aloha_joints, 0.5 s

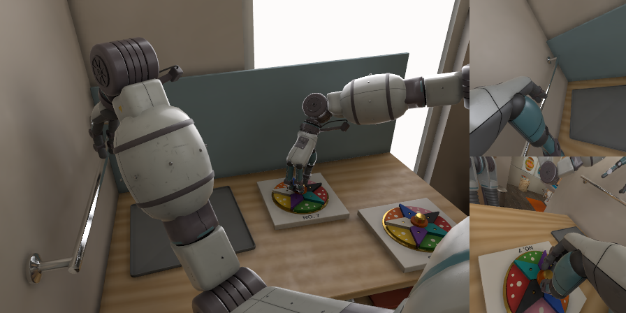R joints 70 68 -79 86 120 -66 -85, 589 -432 71, -1 1 -100, 2 100 1, 20, tips 20 36 153, 34 75 155, 9 78 154. L joints 54 -10 -6 106 -10 -115 3, 723 70 360, 0 0 -100, -100 0 0, 119, tips 21 14 152, 30 -130 154, 6 -130 154. Torso joints 562. Base. Camera 104 377 723, 60 -63 -50, -74 -67 -5
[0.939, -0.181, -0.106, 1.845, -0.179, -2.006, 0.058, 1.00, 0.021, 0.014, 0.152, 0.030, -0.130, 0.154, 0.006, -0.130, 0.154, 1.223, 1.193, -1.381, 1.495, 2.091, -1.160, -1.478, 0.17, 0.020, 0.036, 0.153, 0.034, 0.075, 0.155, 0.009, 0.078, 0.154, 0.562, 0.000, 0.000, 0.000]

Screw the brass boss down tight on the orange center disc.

[0.945, -0.181, -0.108, 1.850, -0.180, -2.010, 0.058, 1.00, 0.021, 0.013, 0.152, 0.030, -0.130, 0.154, 0.006, -0.130, 0.154, 1.228, 1.361, -1.475, 1.767, 1.782, -0.616, -0.622, 0.03, 0.022, 0.046, 0.151, 0.033, 0.068, 0.153, 0.008, 0.073, 0.153, 0.561, 0.000, 0.000, 0.000]
